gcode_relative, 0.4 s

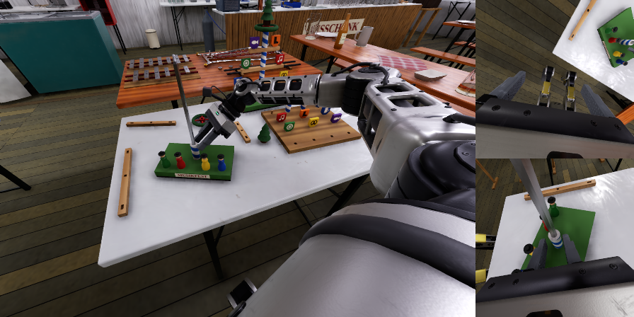R 517 -216 91, 17 75 -64, 97 -22 0, 32. L 386 120 354, 0 0 -100, 0 -100 0, 110. Base. Head -38 45. Camera 105 -50 450, 56 -43 -71, -61 -79 0

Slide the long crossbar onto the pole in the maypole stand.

T1 G91 G1 X-41.1 Y-24.6 Z56.6 A-6.4 B1.6 C-11.7 S41.5
